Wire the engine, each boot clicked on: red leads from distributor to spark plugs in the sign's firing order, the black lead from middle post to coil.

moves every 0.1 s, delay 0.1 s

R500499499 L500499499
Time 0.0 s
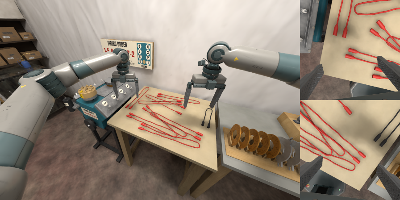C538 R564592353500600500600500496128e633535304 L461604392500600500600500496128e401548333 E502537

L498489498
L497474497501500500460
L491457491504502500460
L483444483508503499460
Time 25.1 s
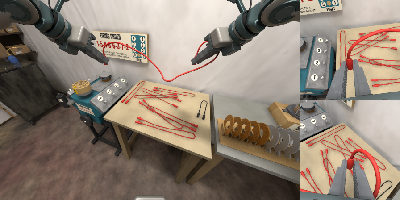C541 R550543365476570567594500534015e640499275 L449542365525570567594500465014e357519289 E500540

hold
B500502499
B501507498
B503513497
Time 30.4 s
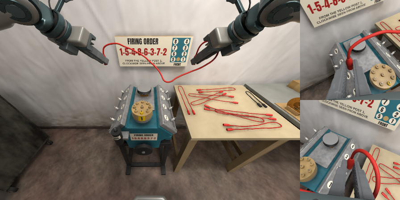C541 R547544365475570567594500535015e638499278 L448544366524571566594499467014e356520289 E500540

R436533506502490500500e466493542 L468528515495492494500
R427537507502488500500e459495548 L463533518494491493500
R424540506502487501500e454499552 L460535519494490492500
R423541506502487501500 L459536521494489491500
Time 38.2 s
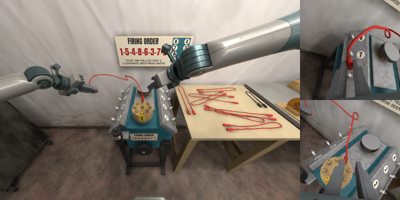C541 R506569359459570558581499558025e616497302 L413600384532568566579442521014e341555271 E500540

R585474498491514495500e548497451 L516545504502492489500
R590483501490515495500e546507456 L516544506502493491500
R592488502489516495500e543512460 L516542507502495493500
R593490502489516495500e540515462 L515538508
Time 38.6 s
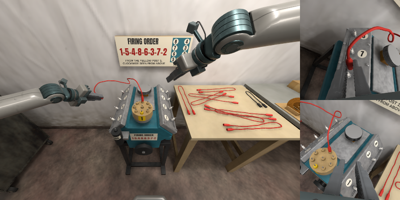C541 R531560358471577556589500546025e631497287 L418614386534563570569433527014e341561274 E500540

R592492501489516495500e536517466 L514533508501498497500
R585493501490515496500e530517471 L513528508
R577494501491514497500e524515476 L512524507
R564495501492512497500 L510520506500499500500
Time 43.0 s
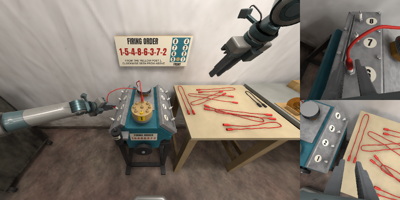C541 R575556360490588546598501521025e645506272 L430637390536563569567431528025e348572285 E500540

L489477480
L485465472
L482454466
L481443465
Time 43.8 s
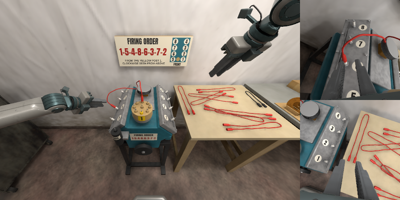C541 R575556360490588546598501521025e645506272 L422611374536563569568432527025e338559266 E500540

R501499499500500500531 L500424475491515515531
L505426476490521522500
R501499499 L508427476490525527500
L511430478492528531500
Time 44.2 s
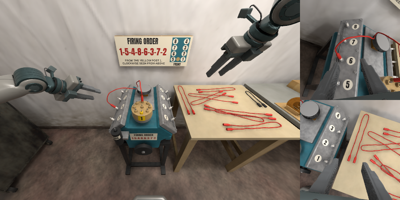C541 R575556360490588546598501521056e645506273 L421588367534574558582446521056e340548270 E500540

L511433480495528533500e527451544
L510436483498527533500
L509441485501524531500
L507449488503520526500
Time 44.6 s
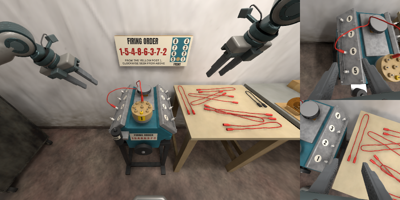C541 R575556360490588546598500521056e645506272 L424570362523585547596474500056e345537279 E500540

L505460491504516520500
L503475495
L501487497
hold
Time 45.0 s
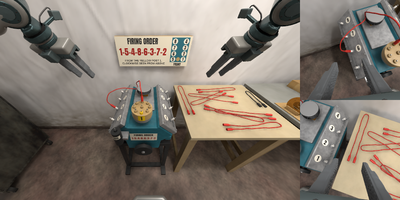C541 R575556360490588546598501521056e645506272 L425556359511588546598499480056e351527285 E500540

hold
hold
hold
B502498495
B507494485
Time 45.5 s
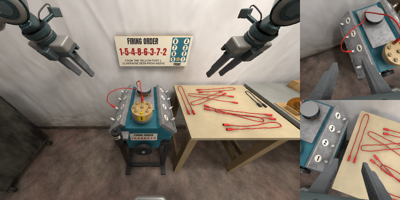C541 R575556360490588546598501521056e646506272 L425555359510588546598499479056e352527286 E500540

L502499499500500501500 B513488472
B519482460
B524477448
B528472438
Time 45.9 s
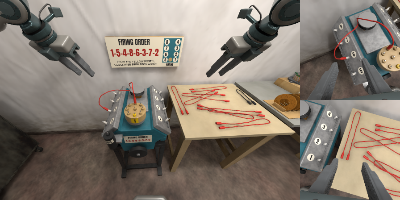C541 R575556360490588546598500520056e649506271 L426555360510588546598500479056e356527291 E500540

B531469431
B533466426
L500498498 B534465421
B535464419
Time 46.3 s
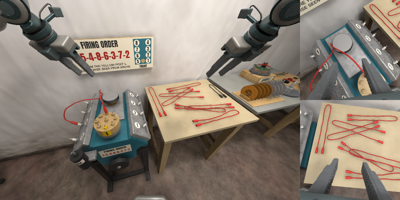C541 R575556360490588546598500521056e649506270 L426555359510588546598500479056e356526292 E500540

B534465421
B533466424
B531468429
B528472437
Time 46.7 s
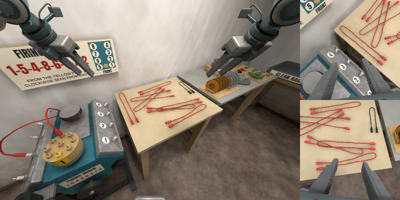C541 R575556359490588546598501521056e648506269 L425555359510588546598500479056e355526290 E500540

B524476446
B519481457
B514487469
B508493482
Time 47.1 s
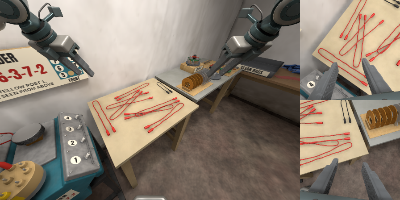C541 R575556359489588546598501521056e645506271 L425555359509588546598500479056e351526285 E500540

hold
hold
hold
hold
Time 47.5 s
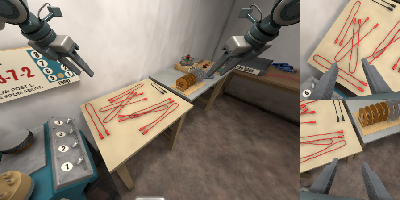C541 R575556359490588546598501521056e645506272 L425555359510588546598500479056e352526286 E500540

hold
hold
hold
hold
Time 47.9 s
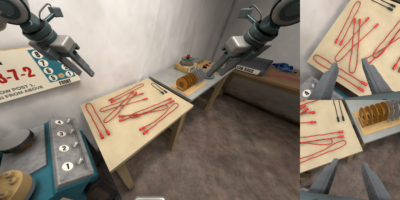C541 R575556360490588546598501521056e645506272 L425555359510588546598500479056e352526286 E500540

R500502497499505500500 L514510495494505501500
R501506496497509499500 L529521492488510503500
R502511495495515499500 L547535488481516506500
R504515494493518499500 L558543485477519508500
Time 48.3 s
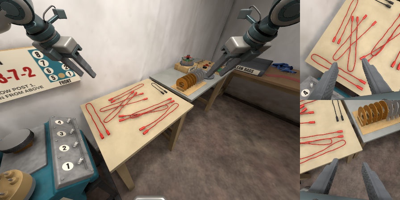C541 R575557359492589545599501515056e644504274 L430559358511591539596500474056e356526292 E500540

R504517492491522500500 L565548482474522511500e557495562
R504518490491525500500 L568550481473523513500e567497565
R503519488490527501500e484494520 L569550480474524515500
R502520488490527501500e486499522 L567550480474524516500
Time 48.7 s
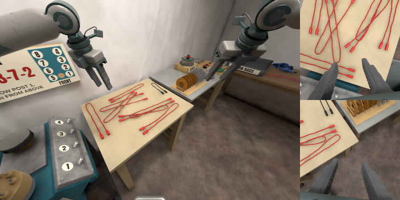C541 R576562357503593538600501492056e639501277 L450574353505599511588501452056e375524311 E500540

R502520488490527502500e487501521 L566550481475524518500
R501520489490527503500e487499518 L564551482476523519500e603506553
R501519488491527504500 L559555484478522521500e609501543
R500518489491526504500 L551559485479519522500e614499533
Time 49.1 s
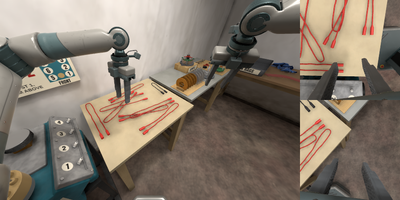C541 R576569353510596525593500463056e635500282 L470590348485598484572500431056e405526328 E500540

R500517489492524504500 L540565487480516523500e611511526
R499515490493522504500 L528569490481512523500e607523519
R498513492494519504500e499510511 L516568493484508522500e590536513
R498510493495516504500e503516511 L507563495487505519500e572544509
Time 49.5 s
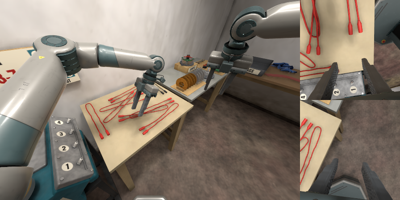C541 R577575351511598514580500440056e633501286 L483610344458585468560499420056e438531336 E500540

R498508494496513503500e504516510 L501552496490502515500
R498507494497511503500 L498541497493501511500
R498504496498508502500 L498526497496501507500
R498502497
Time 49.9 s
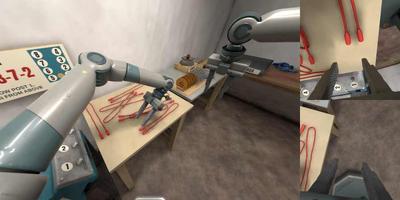C541 R576577349509599509571500430056e634504287 L484625343445573460558499418056e450541337 E500540

R498500498500502500500
hold
hold
R499499499
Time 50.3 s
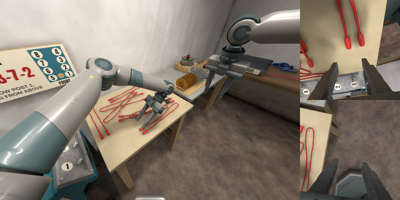C541 R576578349508599508568500427056e634504288 L484629343442571460557500418056e453545337 E500540

hold
hold
L498499499
R498499499
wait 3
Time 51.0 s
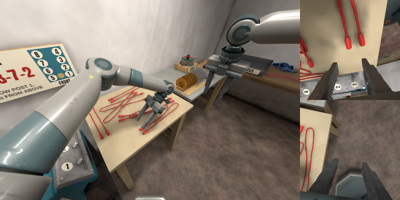C541 R576578349508599508568500427056e634504288 L483629343442571460557500418056e453545337 E500540

hold
L502511499501500499469
L505522499501499498500
L506531499
L504532500
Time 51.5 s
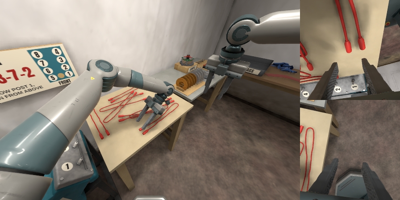C541 R576578349508599508568500427056e634504288 L485634343443572460557500418056e454548337 E500540

L502528500
L500522499e507514499
R498498498 L500515499e505510499
L499509499
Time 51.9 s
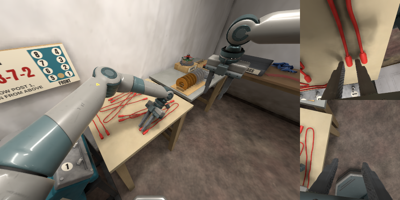C541 R576578349508599508568500427056e634504288 L485641343443572460558500418025e455553337 E500540

hold
L499502499500500500475
hold
hold
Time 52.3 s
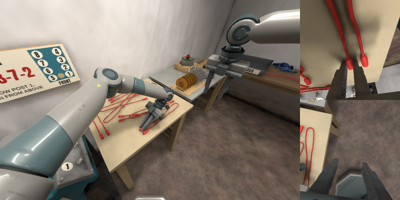C541 R576578349508599508568500427056e634504288 L485643344443572460558500418014e456554337 E500540

hold
L499499498
L498485499501500499500
L496468502502500498500
L489448511503500495500e477459500
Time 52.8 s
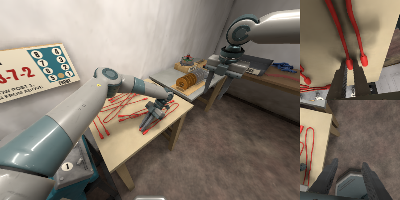C541 R576578349508599508568500427056e634504288 L485640343443572460558500418014e454552337 E500540

L480439521505500492500
L467443535505500491500
R496500499 L455454547505500492500
R482504498498500502500 L446468556504500494500e461482497
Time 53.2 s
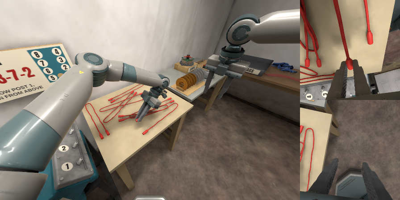C541 R576578349508599508568500427056e634504288 L477623353450579464557499418014e442538337 E500540

R464510496495500505500 L442477561504500495500e468491498
R444515493492500508500 L442483561504500496500e475497498
R429519491491500510500 L443486558504500496500e481502500
R419522490490500511500 L449489550
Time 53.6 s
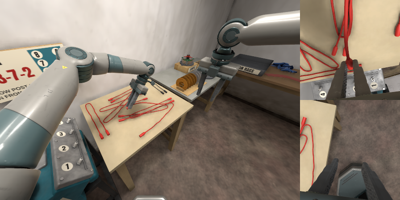C541 R562582347502600501569500427056e628504295 L460616372455583467558499419014e432536336 E500540

R414523490489500512500 L458491541503501498500
R412524489489500513500e455513546 L472494526
R411524489488500514500e454517545
R411524489488500514500e452520544
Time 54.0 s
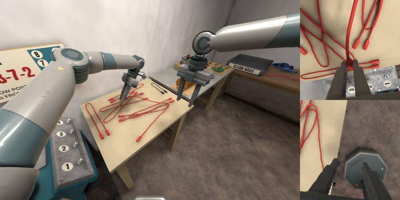C541 R536590344490599490569499427056e615506308 L450614382456584469558499418014e430537336 E500540

R411525488488500514500
R415531489487500515500
R420540489485500517500
R432552490483500519500e474569538
